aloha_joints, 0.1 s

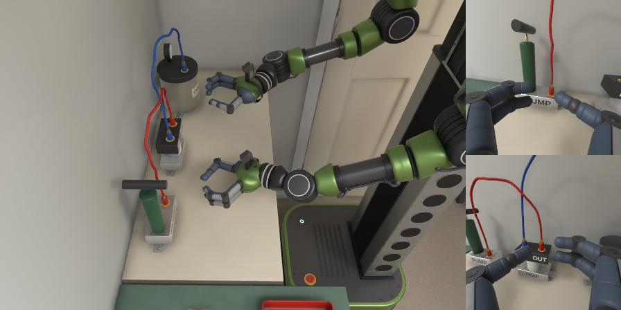R joints -8 -16 90 99 -47 -21, 532 -61 1041, 97 25 -1, 25 -96 9, 31, tips 0 -25 130, 12 23 131, -12 23 131. L joints -1 -17 83 118 -31 -36, 534 197 978, 97 21 -9, 21 -98 -8, 30, tips 0 24 130, 12 -23 130, -12 -23 130. Torso joints 804. Base. Camera 455 701 1662, 1 -66 -75, -100 -1 0
[-0.010, -0.301, 1.455, 2.066, -0.545, -0.629, 0.24, 0.000, 0.024, 0.130, 0.012, -0.023, 0.130, -0.012, -0.023, 0.130, -0.137, -0.271, 1.576, 1.733, -0.827, -0.367, 0.24, 0.000, -0.025, 0.130, 0.012, 0.023, 0.131, -0.012, 0.023, 0.131, 0.804, 0.000, 0.000, 0.000]

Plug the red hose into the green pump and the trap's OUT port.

[-0.006, -0.311, 1.468, 2.065, -0.545, -0.628, 0.24, 0.000, 0.024, 0.129, 0.012, -0.024, 0.131, -0.012, -0.024, 0.131, -0.135, -0.280, 1.589, 1.734, -0.829, -0.368, 0.24, 0.000, -0.024, 0.130, 0.012, 0.023, 0.130, -0.012, 0.023, 0.131, 0.804, 0.000, 0.000, 0.000]
